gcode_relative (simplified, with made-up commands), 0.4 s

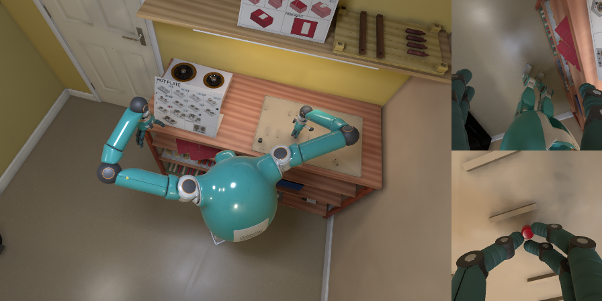R 260 -515 910, -1 -1 -100, -65 76 0, 3, tips 0 -12 145, 12 13 147, -12 3 145. L 362 320 1189, 0 0 -100, 47 -88 0, 126, tips 0 75 145, 12 -74 147, -12 -74 147. Base. Camera -382 238 2313, 43 -19 -89, -34 -94 3

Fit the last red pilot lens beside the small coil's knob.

T1 G91 G1 X54.2 Y22.3 Z68.4 A0.3 B0.3 C-1.4 S0.0
